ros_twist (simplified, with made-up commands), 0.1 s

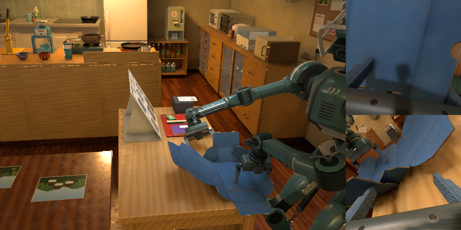R 539 -177 134, -8 94 -33, 94 -3 -33, 110. L 392 50 94, 3 -22 -98, -100 1 -4, 110. Base. Camera 882 1077 847, -14 -91 -40, -99 14 3

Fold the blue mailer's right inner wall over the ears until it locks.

right_twist: {linear: {x: 0.001, y: 0.099, z: 0.007}, angular: {x: 0.00, y: 0.00, z: 0.00}}
right_gripper: {position: 0.110}
left_twist: {linear: {x: 0.000, y: 0.000, z: 0.000}, angular: {x: 0.00, y: 0.00, z: 0.00}}
left_gripper: {position: 0.110}
cmd_vel: {linear: {x: 0.000, y: 0.000}, angular: {z: 0.00}}
